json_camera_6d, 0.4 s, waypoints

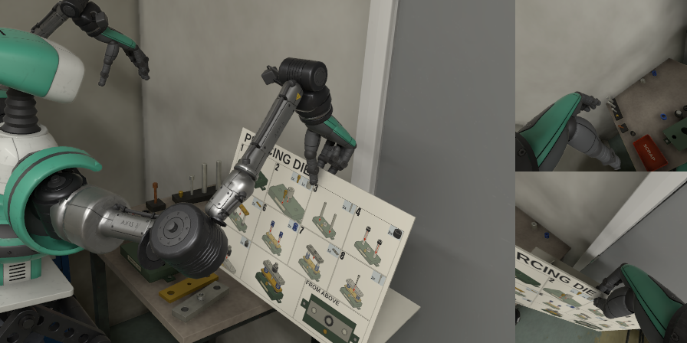R 111 11 1201, -18 94 30, 78 -5 63, 0, tips 15 39 124, 24 49 125, 6 52 125, -10 43 56, -22 42 51. L -333 -233 1617, -4 91 42, -81 22 -55, 96, tips 15 12 123, 21 -106 124, 4 -106 125, -13 -107 122, -28 -104 102. Base. Camera 907, 4 -91 -42
{"right": {"position": [0.111, 0.011, 1.201], "rotation": [-0.605, -0.348, 0.716, 0.775, -0.053, 0.630], "gripper": 0.000, "thumb": [0.015, 0.039, 0.124], "index": [0.024, 0.049, 0.125], "middle": [0.006, 0.052, 0.125], "ring": [-0.010, 0.043, 0.056], "little": [-0.022, 0.042, 0.051]}, "left": {"position": [-0.333, -0.233, 1.617], "rotation": [0.588, 0.357, -0.726, -0.808, 0.217, -0.547], "gripper": 0.096, "thumb": [0.015, 0.012, 0.123], "index": [0.021, -0.106, 0.124], "middle": [0.004, -0.106, 0.125], "ring": [-0.013, -0.107, 0.122], "little": [-0.028, -0.104, 0.102]}, "base": [0.000, 0.000, 0.000]}

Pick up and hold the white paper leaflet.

{"right": {"position": [0.111, 0.009, 1.201], "rotation": [-0.605, -0.346, 0.717, 0.776, -0.053, 0.629], "gripper": 0.000, "thumb": [0.025, 0.078, 0.101], "index": [0.017, 0.028, 0.114], "middle": [0.005, 0.035, 0.114], "ring": [-0.011, 0.042, 0.056], "little": [-0.021, 0.041, 0.051]}, "left": {"position": [-0.333, -0.233, 1.617], "rotation": [0.588, 0.357, -0.726, -0.808, 0.218, -0.547], "gripper": 0.096, "thumb": [0.015, 0.012, 0.123], "index": [0.021, -0.106, 0.124], "middle": [0.004, -0.106, 0.125], "ring": [-0.013, -0.107, 0.122], "little": [-0.028, -0.104, 0.102]}, "base": [0.000, 0.000, 0.000]}
